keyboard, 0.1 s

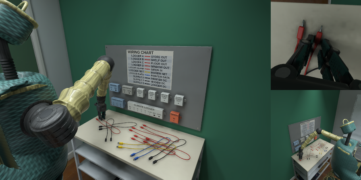R -344 745 1313, -8 99 9, 74 0 67, 22. Camera 766, -1 34 94, 100 2 0

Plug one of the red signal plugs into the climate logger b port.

-
